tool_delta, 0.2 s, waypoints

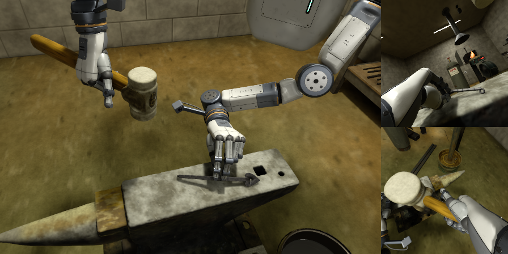R -130 392 489, 50 85 18, -50 45 -74, 0, tips 64 97 78, 21 32 76, 5 29 63, -12 29 57, -27 33 62. L 95 513 360, -2 55 -83, -21 81 55, 1, tips 15 -38 124, 23 -53 126, 6 -54 125, -10 -42 56, -22 -42 51. Camera 539, 4 71 70, 100 -6 0

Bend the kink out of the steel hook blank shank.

R501499496500502499500t500499502i500499490m501504494r500503496l500501497 L499500500499500500510t500505500i500495500m500495500r500500500l501501501
